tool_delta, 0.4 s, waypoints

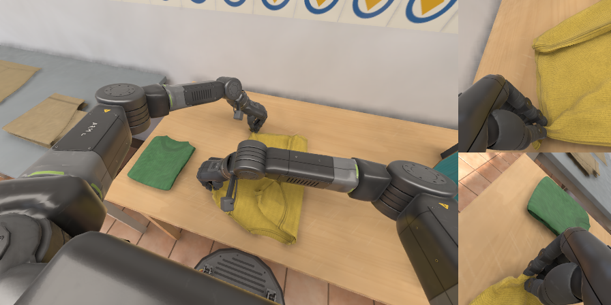R -58 520 248, 1 100 4, -94 0 35, 0, tips 13 41 124, 21 52 126, 1 50 126, -13 47 122, -27 49 109. L 98 533 511, 1 100 3, -99 1 -13, 0, tips 15 -40 126, 22 -51 126, 3 -48 125, -13 -47 122, -28 -49 109. Base. Head 18 51. Camera 566, -1 80 59, 100 1 0

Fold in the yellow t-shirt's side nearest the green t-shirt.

R500499500500500500500t506532484i499480491m503489494r500500500l500501500 L501499500t504465483i496520491m502508496r500499500l500499500 B500500500
